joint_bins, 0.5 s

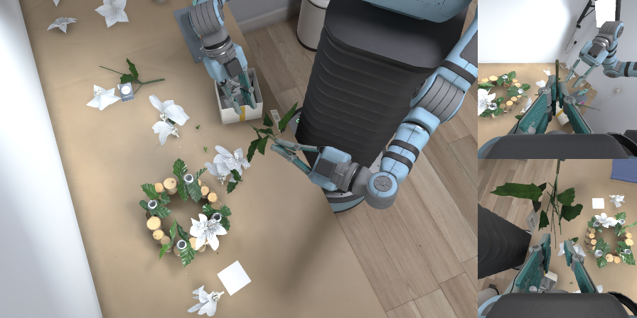R joints 15 48 115 77 -94 -30, 383 -267 326, 25 47 -85, 85 -53 -4, 24. L joints 51 -14 39 69 -88 -59, 477 -135 371, -16 -97 -20, -87 4 49, 2. Torso joints 477. Camera 869 -63 1230, -35 -16 -92, -39 92 -1

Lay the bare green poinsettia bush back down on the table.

146 115 124 128 115 92 51 128 128 128 128 128 128 1 128
